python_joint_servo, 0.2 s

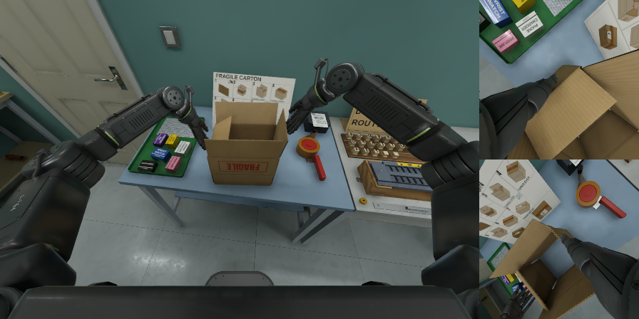R joints 73 47 -65 91 93 -70 129, 592 -127 1186, 15 93 -33, 22 -36 -91, 25, tips 47 87 62, 23 121 81, 4 129 86, -15 122 82, -33 103 71. L joints 69 34 -69 74 95 -73 118, 601 81 1090, -3 -93 -37, -11 -37 92, 25, tips 47 -87 62, 23 -120 82, 4 -129 85, -15 -121 82, -34 -103 72. Torso joints 866. Base. Head 0 52. Camera 130 0 1529, 61 0 -79, 0 -100 0
right.servo_j([1.279, 0.822, -1.129, 1.592, 1.629, -1.226, 2.248])
right.gripper.move(0.025)
right.move_thumb(0.047, 0.087, 0.062)
right.move_index(0.023, 0.121, 0.081)
right.move_middle(0.004, 0.129, 0.086)
right.move_ring(-0.015, 0.122, 0.082)
right.move_little(-0.033, 0.103, 0.071)
left.servo_j([1.206, 0.591, -1.209, 1.284, 1.661, -1.270, 2.057])
left.gripper.move(0.025)
left.move_thumb(0.047, -0.087, 0.062)
left.move_index(0.023, -0.120, 0.082)
left.move_middle(0.004, -0.129, 0.085)
left.move_ring(-0.015, -0.121, 0.082)
left.move_little(-0.034, -0.103, 0.072)
torso.move(0.866)
base.move(0.000, 0.000, 0.000)
head.move(-0.001, 0.909)

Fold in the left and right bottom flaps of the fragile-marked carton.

right.servo_j([1.280, 0.823, -1.129, 1.596, 1.629, -1.226, 2.252])
right.move_index(0.022, 0.120, 0.081)
right.move_little(-0.034, 0.103, 0.071)
left.gripper.move(0.024)
left.move_middle(0.004, -0.128, 0.086)
head.move(0.001, 0.909)
